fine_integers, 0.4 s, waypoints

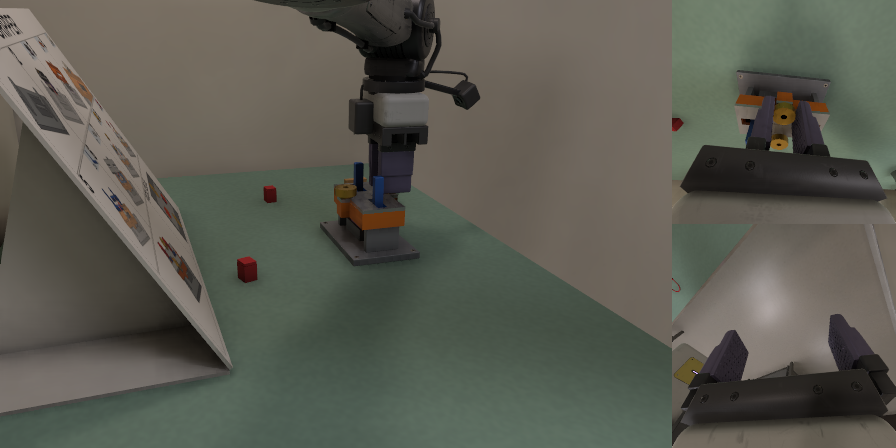R 446 68 321, -4 14 -99, 88 -46 -10, 94. L 506 369 78, 1 0 -100, -99 11 -1, 24. Base. Camera -124 658 264, 89 -31 -33, -33 -94 1
44577,6804,32110,-25767,-15448,-576,9400,50600,36858,7781,-20976,23325,-67,2376,0,0,0

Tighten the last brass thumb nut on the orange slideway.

44560,6818,32105,-25768,-15443,-571,9400,50531,36912,7762,-9113,30027,92,45,-4,2,0
